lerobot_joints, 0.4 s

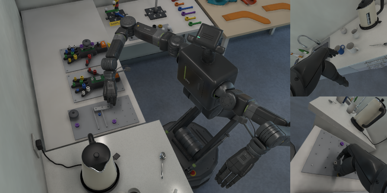R joints 90 70 -91 111 103 -47 -27, 447 -229 885, 3 5 -100, 48 88 6, 9, tips 15 29 124, 15 64 126, 6 43 74, -10 40 66, -22 40 59. L joints 33 105 12 94 105 -91 7, 352 503 1199, 0 0 -100, -100 0 0, 96, tips 15 12 123, 21 -106 124, 4 -106 125, -13 -107 122, -28 -104 102. Torso joints 240. Base. Camera 914 705 2250, -37 -50 -78, -83 55 4
{"right_j1.pos": 89.6, "right_j2.pos": 69.8, "right_j3.pos": -91.2, "right_j4.pos": 111.3, "right_j5.pos": 103.1, "right_j6.pos": -47.4, "right_j7.pos": -27.0, "right_grip.pos": 10, "right_thumb_x.pos": 14.9, "right_thumb_y.pos": 29.4, "right_thumb_z.pos": 123.9, "right_index_x.pos": 15.0, "right_index_y.pos": 64.2, "right_index_z.pos": 125.7, "right_middle_x.pos": 6.3, "right_middle_y.pos": 43.4, "right_middle_z.pos": 74.0, "right_ring_x.pos": -10.2, "right_ring_y.pos": 40.5, "right_ring_z.pos": 66.0, "right_little_x.pos": -21.8, "right_little_y.pos": 39.6, "right_little_z.pos": 59.0, "left_j1.pos": 32.6, "left_j2.pos": 105.3, "left_j3.pos": 11.7, "left_j4.pos": 94.5, "left_j5.pos": 105.3, "left_j6.pos": -90.6, "left_j7.pos": 7.5, "left_grip.pos": 100, "left_thumb_x.pos": 15.0, "left_thumb_y.pos": 12.0, "left_thumb_z.pos": 123.1, "left_index_x.pos": 21.1, "left_index_y.pos": -105.6, "left_index_z.pos": 124.2, "left_middle_x.pos": 4.0, "left_middle_y.pos": -106.2, "left_middle_z.pos": 125.3, "left_ring_x.pos": -12.6, "left_ring_y.pos": -106.9, "left_ring_z.pos": 121.5, "left_little_x.pos": -28.2, "left_little_y.pos": -104.4, "left_little_z.pos": 102.2, "t1.pos": 239.7, "forward.pos": 0.0, "left.pos": 0.0, "turn_left.pos": 0.0}

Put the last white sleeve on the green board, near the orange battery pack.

{"right_j1.pos": 87.9, "right_j2.pos": 69.5, "right_j3.pos": -91.7, "right_j4.pos": 110.9, "right_j5.pos": 102.2, "right_j6.pos": -45.7, "right_j7.pos": -27.6, "right_grip.pos": 13, "right_thumb_x.pos": 14.9, "right_thumb_y.pos": 27.4, "right_thumb_z.pos": 124.9, "right_index_x.pos": 15.0, "right_index_y.pos": 66.2, "right_index_z.pos": 125.7, "right_middle_x.pos": 6.1, "right_middle_y.pos": 43.5, "right_middle_z.pos": 74.0, "right_ring_x.pos": -10.3, "right_ring_y.pos": 40.5, "right_ring_z.pos": 65.3, "right_little_x.pos": -21.1, "right_little_y.pos": 39.7, "right_little_z.pos": 58.6, "left_j1.pos": 32.6, "left_j2.pos": 105.3, "left_j3.pos": 11.7, "left_j4.pos": 94.5, "left_j5.pos": 105.3, "left_j6.pos": -90.7, "left_j7.pos": 7.5, "left_grip.pos": 100, "left_thumb_x.pos": 15.0, "left_thumb_y.pos": 11.9, "left_thumb_z.pos": 123.1, "left_index_x.pos": 21.1, "left_index_y.pos": -105.6, "left_index_z.pos": 124.2, "left_middle_x.pos": 4.0, "left_middle_y.pos": -106.2, "left_middle_z.pos": 125.3, "left_ring_x.pos": -12.6, "left_ring_y.pos": -106.9, "left_ring_z.pos": 121.5, "left_little_x.pos": -28.2, "left_little_y.pos": -104.3, "left_little_z.pos": 102.2, "t1.pos": 239.7, "forward.pos": 0.0, "left.pos": 0.0, "turn_left.pos": 0.0}
